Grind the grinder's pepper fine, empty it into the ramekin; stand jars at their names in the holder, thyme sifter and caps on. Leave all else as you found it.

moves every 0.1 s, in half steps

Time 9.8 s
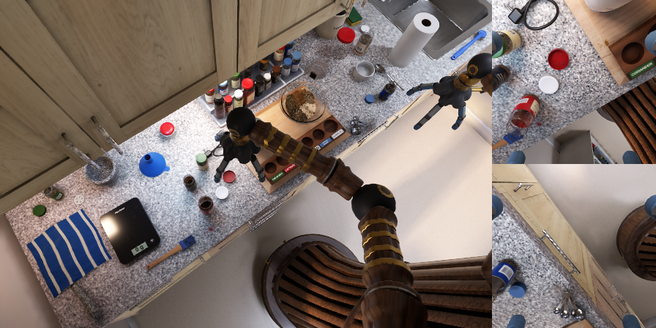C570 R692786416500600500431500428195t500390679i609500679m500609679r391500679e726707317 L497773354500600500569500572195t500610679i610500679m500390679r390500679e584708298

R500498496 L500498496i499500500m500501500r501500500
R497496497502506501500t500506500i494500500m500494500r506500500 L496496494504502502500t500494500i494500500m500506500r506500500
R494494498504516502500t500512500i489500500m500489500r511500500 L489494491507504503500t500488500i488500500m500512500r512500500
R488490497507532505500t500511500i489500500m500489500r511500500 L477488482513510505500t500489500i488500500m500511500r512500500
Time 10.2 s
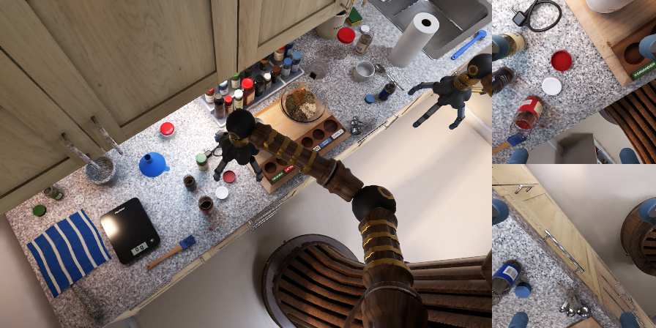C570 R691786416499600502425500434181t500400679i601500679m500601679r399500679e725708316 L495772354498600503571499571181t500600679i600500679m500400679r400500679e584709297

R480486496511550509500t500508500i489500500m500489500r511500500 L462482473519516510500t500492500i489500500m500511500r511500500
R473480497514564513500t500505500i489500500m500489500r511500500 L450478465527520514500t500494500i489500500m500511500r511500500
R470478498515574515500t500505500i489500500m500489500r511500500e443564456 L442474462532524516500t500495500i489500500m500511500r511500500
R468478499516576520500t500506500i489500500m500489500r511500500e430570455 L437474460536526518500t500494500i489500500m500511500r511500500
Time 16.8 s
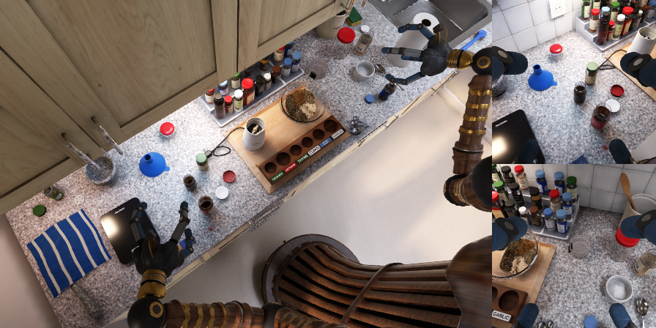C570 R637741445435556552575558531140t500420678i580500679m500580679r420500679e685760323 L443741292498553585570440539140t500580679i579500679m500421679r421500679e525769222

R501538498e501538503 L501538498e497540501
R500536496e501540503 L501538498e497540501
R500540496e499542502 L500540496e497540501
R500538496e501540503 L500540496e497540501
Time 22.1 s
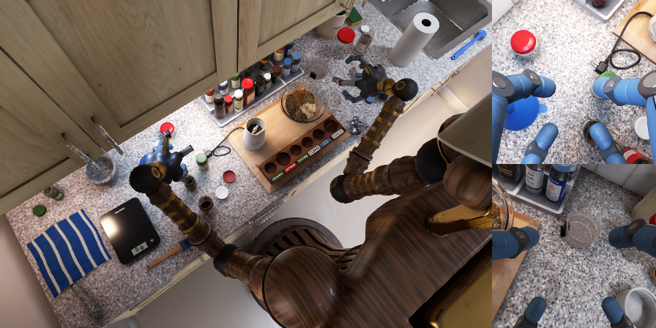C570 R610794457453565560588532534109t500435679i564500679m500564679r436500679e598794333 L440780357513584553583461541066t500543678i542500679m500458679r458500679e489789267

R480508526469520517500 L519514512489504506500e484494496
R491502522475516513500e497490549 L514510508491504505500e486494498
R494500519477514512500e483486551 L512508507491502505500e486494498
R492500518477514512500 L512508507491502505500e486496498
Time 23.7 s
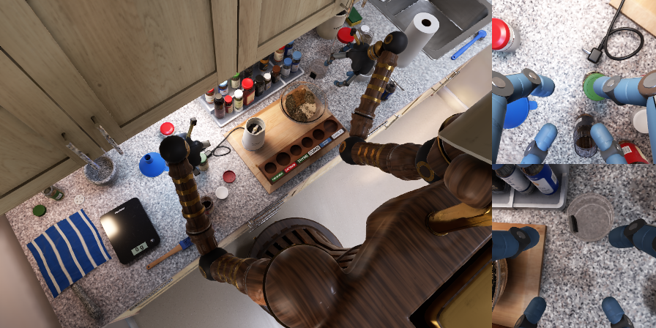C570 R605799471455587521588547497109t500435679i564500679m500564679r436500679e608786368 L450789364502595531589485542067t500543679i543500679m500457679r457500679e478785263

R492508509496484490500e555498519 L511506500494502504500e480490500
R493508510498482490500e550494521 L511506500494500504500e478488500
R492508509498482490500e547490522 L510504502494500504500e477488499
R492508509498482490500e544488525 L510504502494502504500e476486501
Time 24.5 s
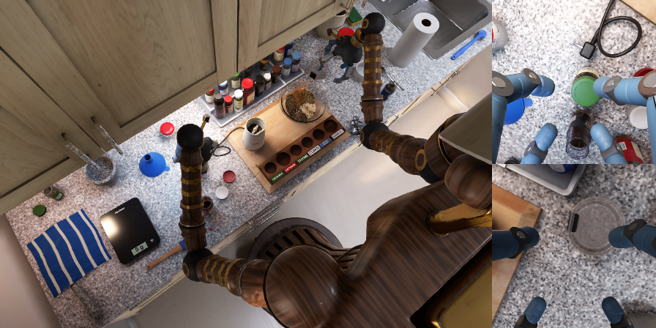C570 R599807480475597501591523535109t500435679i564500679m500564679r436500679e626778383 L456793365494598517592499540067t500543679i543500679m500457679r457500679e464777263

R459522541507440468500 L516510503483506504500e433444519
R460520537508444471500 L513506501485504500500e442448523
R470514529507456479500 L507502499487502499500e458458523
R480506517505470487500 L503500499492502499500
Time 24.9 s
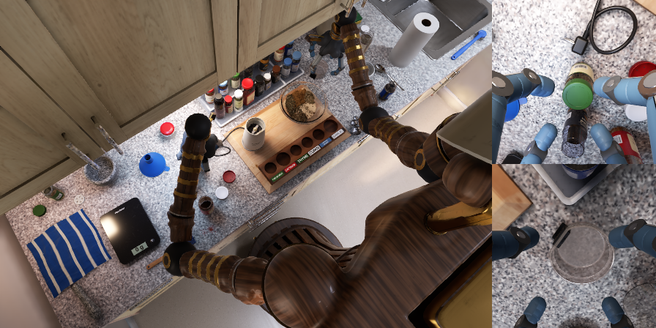C570 R592812488495600498574505568109t500435679i564500679m500564679r436500679e623771393 L458795366491599506593506537067t500543679i543500679m500457679r457500679e451766267

R488502508503484493500 Le488486512
L502498496498500499500
hold
hold
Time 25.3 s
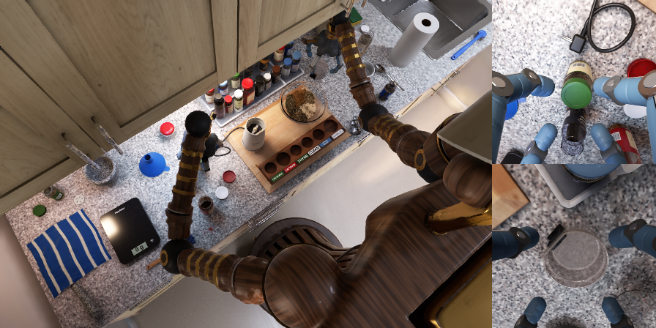C570 R590813490500600499566500575109t500435679i564500679m500564679r436500679e623769394 L459795366492600503593506537067t500543679i543500679m500457679r457500679e450765268

hold
R499502497502498501500 L501502498e489490500
R499506497 L501508498e484486497
R499512497500496500500 L499516497e487488495
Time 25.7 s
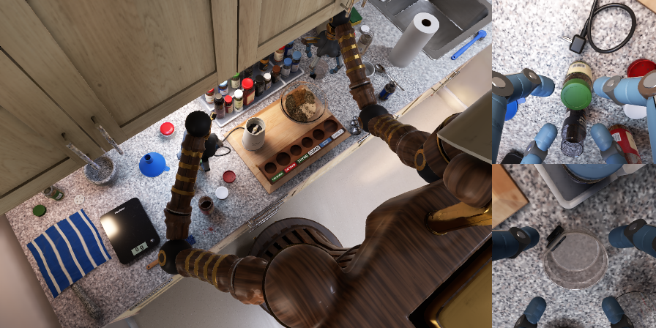C570 R590814490500600500566500575109t500435679i564500679m500564679r436500679e623770394 L459796366492600503593506537067t500543679i543500679m500457679r457500679e449764268

R498520499500494500500 L501522498e488490493
R498526499500494500500 L500526500e482484492
R498526499500496500500 L501530498e478480491
R500522500 L499524497e482480492
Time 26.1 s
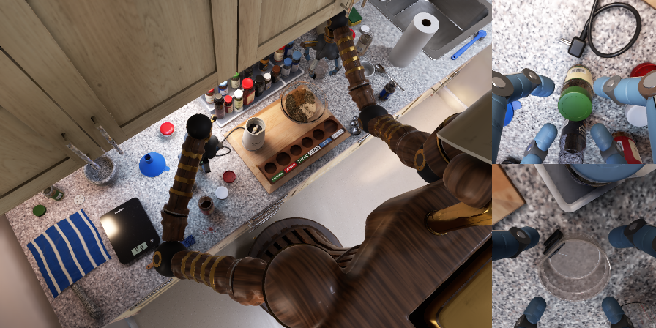C570 R590819490500600499563500578109t500435679i564500679m500564679r436500679e623770393 L459802366492600503593506537067t500543679i543500679m500457679r457500679e445761265

R501518498 L499518497e484484496
R500512496 L501510498e486484498
R500506496 L501504498e487484501
Le491490501
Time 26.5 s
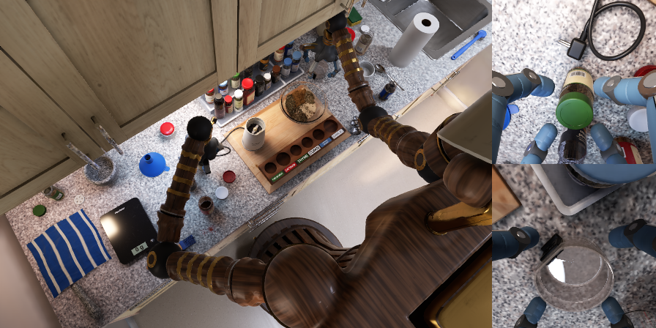C570 R590823490500600500563500578109t500435679i564500679m500564679r436500679e622771392 L459805367492600503593507537067t500543679i543500679m500457679r457500679e442757265

L500500496
hold
Rt500505500i495500500m500495500r505500500 Lt500496500i495500500m500505500r505500500
R501498498 L501498498
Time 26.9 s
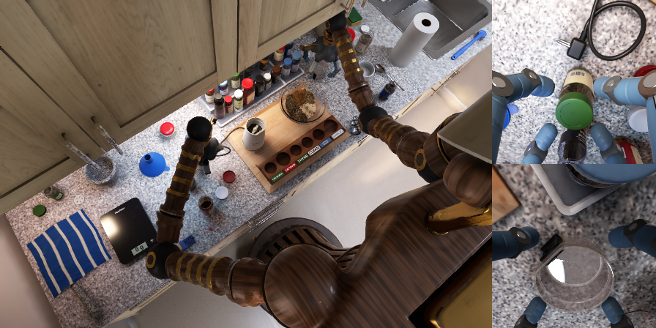C570 R590823490500600500563500578107t500436679i564500679m500564679r436500679e623771392 L459806366492600503593506537065t500542679i542500679m500458679r458500679e442757264

Rt500506500i495500500m500495500r505500500 Lt500496500i495500500m500505500r505500500
Rt500506500i495500500m500495500r505500500 Lt500496500i495500500m500505500r505500500
Rt500506500i495500500m500495500r505500500 Lt500496500i495500500m500505500r505500500
Rt500506500i495500500m500495500r505500500 Lt500496500i495500500m500505500r505500500
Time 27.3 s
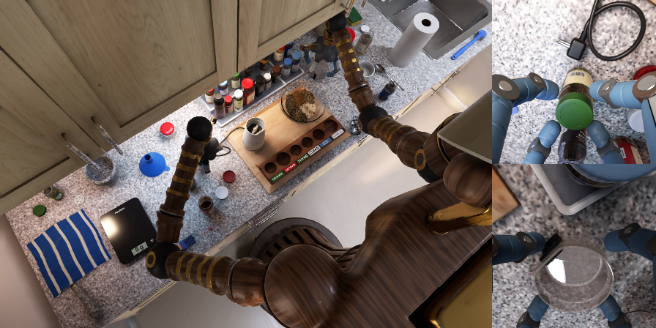C570 R590823490500600500563500578093t500444679i557500679m500557679r443500679e623771392 L459805366492600503593506537053t500537678i536500679m500464679r464500679e442757264

Rt500506500i495500500m500495500r505500500 Lt500496500i495500500m500505500r505500500
Rt500506500i495500500m500495500r505500500 Lt500496500i495500500m500505500r505500500
Rt500506500i495500500m500495500r505500500 Lt500496500i495500500m500505500r505500500
Rt500506500i495500500m500499500r501500500 Lt500496501i495500500m500505500r505500500
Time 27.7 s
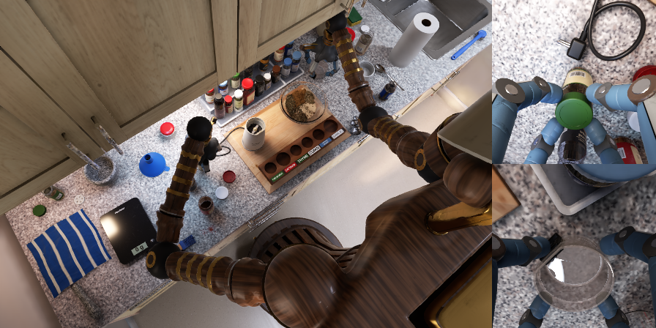C570 R590823490500600500563500578082t500451679i552500679m500553679r447500679e623771392 L459805366492600503593506537042t500532678i530500679m500470679r470500679e442757264

Rt500504499i495500499m500495499r505500499 Lt500496501i499500500m500506500r501500500
Rt500509496i487500496m500486496r514500496 Lt500499500i498500499m500502499r503500499
Rt500515494i479499493m500477493r523500493 Lt500495497i489500495m500510495r511500495
Rt500516494i477500492m500476492r524500492 Lt500489494i481500491m500518491r519500491
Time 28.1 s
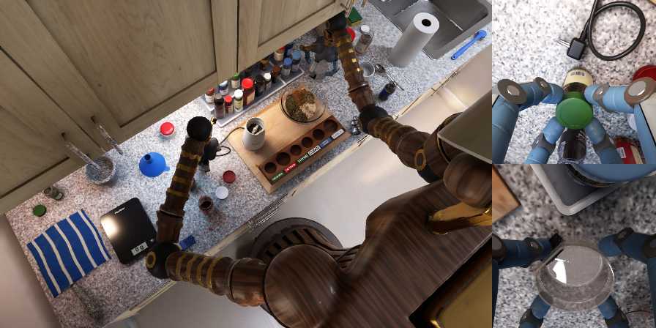C570 R590823490500600500563500578078t500453679i550500679m500551679r449500679e623771392 L459805366492600503593506537039t500530679i529500679m500472679r471500679e442757264

Rt500515495 Lt500485492i476500488m500523488r524500488
Lm500522488
Rr522501493 Li478499489
Rm499478493
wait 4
R501496498
hold
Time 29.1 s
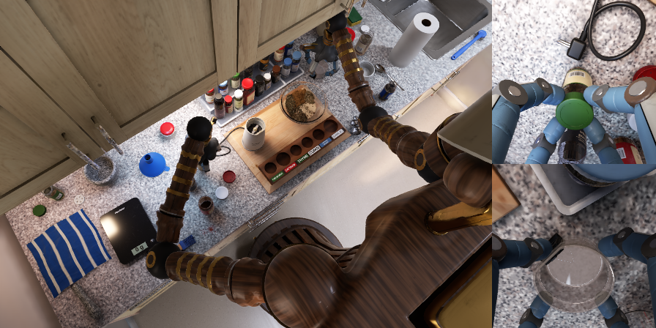C570 R590823490500600500563500578078t500453679i550500678m500551678r449500679e623771392 L459805366492600503593506537036t500529678i528500679m500473679r472500679e442757264

hold
hold
L501492498e490488504
L499486497e481476505
L493478495504500502500e470464498
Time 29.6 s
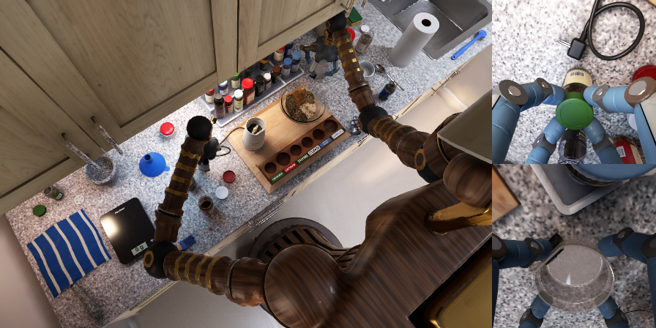C570 R590823490500600500563500578078t500453679i550500678m500551678r449500679e623771392 L459804367492600503593506537036t500529678i528500679m500473679r472500679e440755265

L485470489505500504500e461452490
L467466480508500508500e457446473
L451466473512500512500m501521489e467460451
Rr523502492 L437470460515502515500e479478432
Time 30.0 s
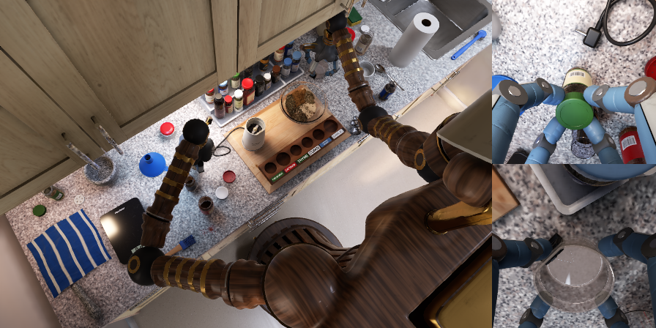C570 R590823491500600500563500578078t500453679i550500678m500551678r449500679e623771393 L452798363486598509592510537036t500529678i528500679m500473679r472500679e432745258

L430476451514502517500e487486423
L432484441508502517500e492486423
L440490431501502513500e494482428
L457498423495504507500e495482430
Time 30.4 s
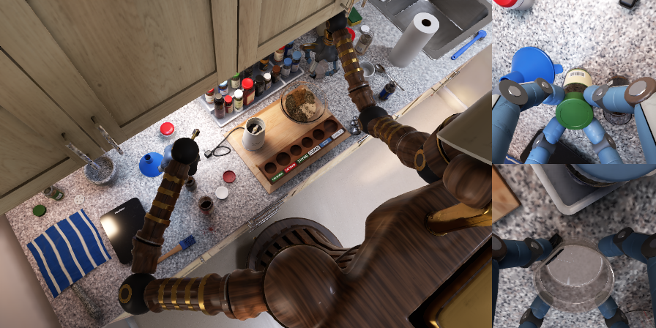C570 R590823490500600500563500578078t500453679i550500678m500551678r449500678e623771393 L437794351475595516591518536036t500529678i528500679m500473679r472500679e430742240

L470504418491508501500e497480431
L484508410487510495500
L496512407488510488500
L503512406490506483500
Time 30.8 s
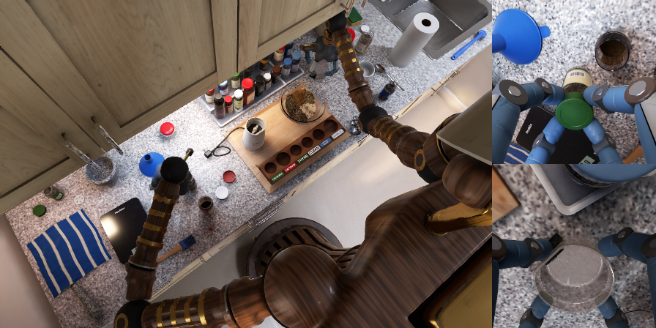C570 R590823490500600500563500578078t500453679i550500678m500551678r449500678e623771393 L433796333479597511594518528036t500529678i528500679m500473679r472500679e431739222

L508512405493500482500e523496425
L513514414492492483500e522498433
L513516423493488486500e525506446
L511522444493488491500e523512462
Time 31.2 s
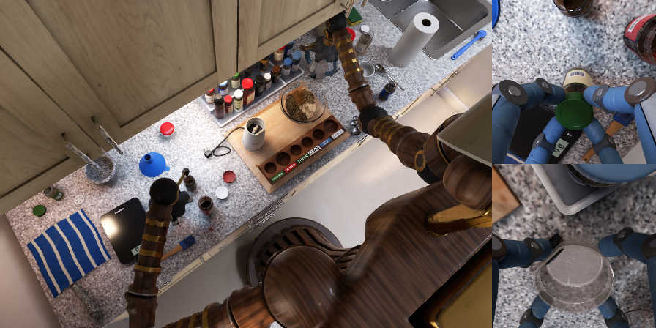C570 R590823490500600500563500578078t500453679i550500678m500551678r449500678e623771393 L435799314490599506595508531036t500529678i528500679m500473679r472500679e437739206

L509524465496488494500i478498489r523501488e517512481
L505522483
R503500499500498500500 L503518493
L503512499
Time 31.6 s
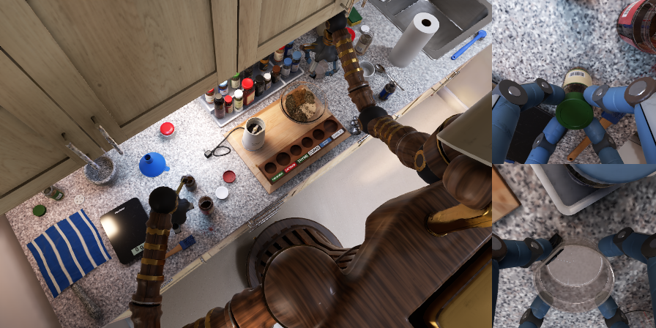C570 R590823490500600500562500578078t500453679i550500678m500551678r449500678e623771393 L436804309492600504593506536036t500529678i528500679m500473679r472500679e441741202

L503506499
hold
Lt500489495i483499492m501516493r517501492
Lt500496499i494500498m500505498r506500498
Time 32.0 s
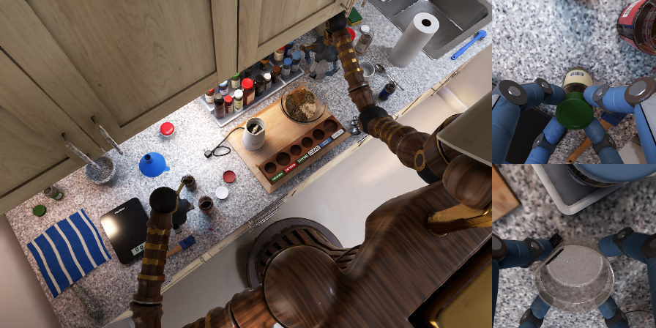C570 R590823490500600500562500579078t500453679i550500678m500551678r449500678e623771393 L436805309493600503593506536036t500529678i528500679m500473679r472500679e441742202

R501498498 Lt500501500i501500500m500499500r499500500
Ri478502493r523503493 Lt500501500i501500500
Lt500502499i501500499m500499499r499500499
Lt500502499i502500499m500498499r498500499
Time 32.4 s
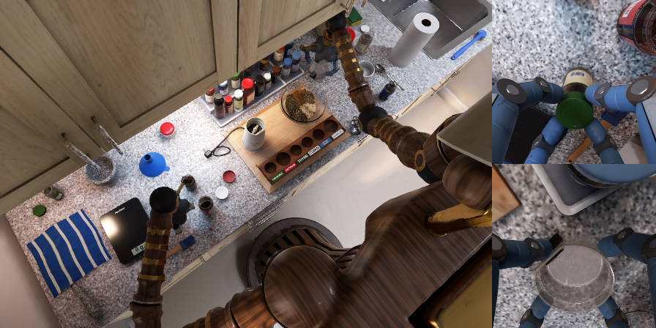C570 R590823490500600500562500579077t500454679i550500678m500551678r449500679e623771393 L436805309493600503593506536041t500532678i530500679m500471679r469500679e441742202

Lt500506500i507500500m500493500r494500500
Li508500500m500492500r493500500
Li506500500
Li502500500
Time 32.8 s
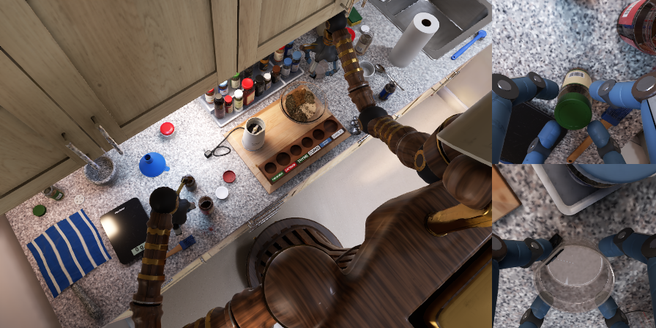C570 R590823490500600500562500579077t500454679i550500678m500551678r449500679e623771393 L436805309493600503593506536055t500537679i537500679m500463679r463500679e441742202

Lr499500500
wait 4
L503498499
hold
hold
L503500499
hold
L503498499
R501492498 L503492499
R501486498 L503486499
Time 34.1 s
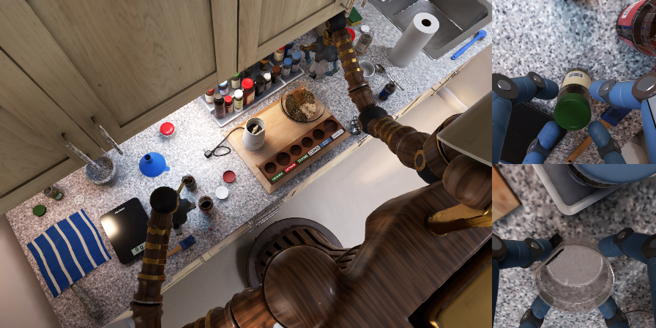C570 R590823490500600500562500579077t500454679i550500678m500551678r449500679e623771393 L437805309493600503593506536055t500537679i537500679m500462679r462500679e441742202

R502476496502502501500 L503476497
R502466490505504504500 L503464497
R502452479510506513500 L505454498
R501440468514510519500 L506452496e482476512
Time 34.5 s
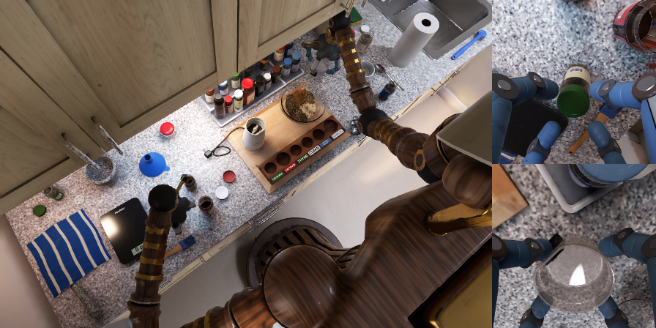C570 R590815488496600504564500577077t500454679i550500678m500551678r449500679e624773390 L437798309493600504593506536055t500537679i537500679m500462679r462500679e439740202

R498434454519514528500 L508452497e473458508
R494430443521516533500 L510454502502502496500t500503500i503500500m500497500r497500500e468446504
R486432435517516538500 L519458510507506490500t500509500i509500500m500492500r492500500e479464498
R477434432511514540500 L526462515511510485500t500514500i514500500m500487500r487500500
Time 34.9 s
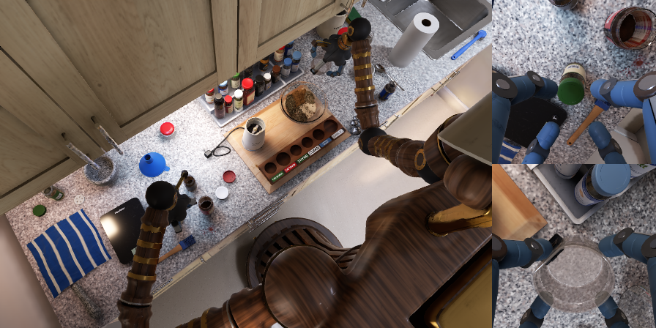C570 R587800478474595520572505569077t500454679i550500678m500551678r449500679e625783374 L440788310496600506594502534062t500541679i540500679m500460679r460500679e434731202

R470440428506510542500 L533470520515512480500t500516500i517500500m500483500r483500500
R464444426501506544500 L539474525518514477500t500516500i517500500m500483500r483500500
R458450426495502543500 L540474528520514478500
R452454425491498542500 L540474528520514478500
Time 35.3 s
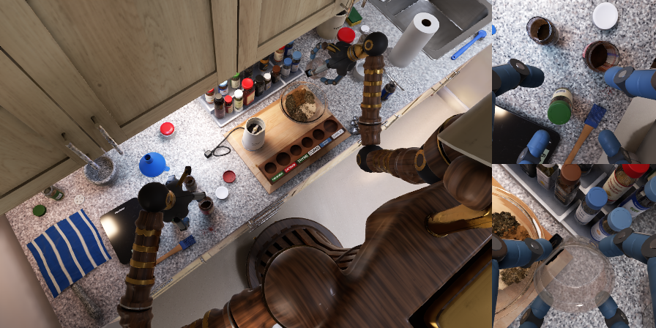C570 R578788462448582524571526565077t500454679i550500678m500551678r449500679e624790360 L448782315512598518596484524100t500560679i560500679m500441679r441500679e437735201

R447460425486494542500 L540476528522516479500e517526496
R445464424483490540500 L540476528523516477500
R445470424482488538500t500514495m498478494r523502492 L541476526523514477500
R444472422480486537500 L543476527522512479500
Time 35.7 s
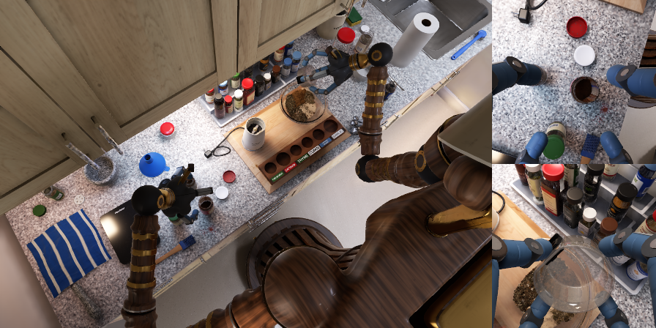C570 R567780448428568515559548565077t500454679i550500678m500551678r449500678e623793351 L456777321528591529594468511104t500562679i562500679m500439679r439500679e441741200

R445474420479484534500 L542476529524512480500
R447476421478484532500 L542476529526514481500
R446478418478482532500 L541478526526514481500
R447478416477480529500 L543476527526512481500
